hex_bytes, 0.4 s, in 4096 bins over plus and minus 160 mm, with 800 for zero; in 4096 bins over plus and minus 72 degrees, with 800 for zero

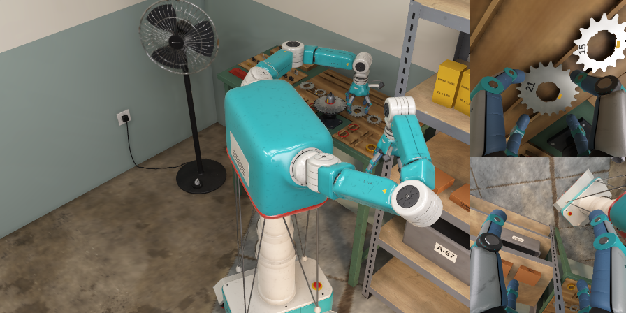R 396 1003 1113, 0 100 0, -31 0 95, 126, tips 0 -73 123, 72 0 123, 0 72 123, -72 0 123. L 448 1231 1771, 0 100 0, 64 0 -77, 79, tips 0 46 123, 46 0 123, 0 -46 123, -46 0 123. Base. Camera 1263, -4 64 77, 100 7 0

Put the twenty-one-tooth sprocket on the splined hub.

8008008008008008000008008008008008008008008008008008008007FE7FB8928008008006138007E58007E9800802800812801811800801800800800
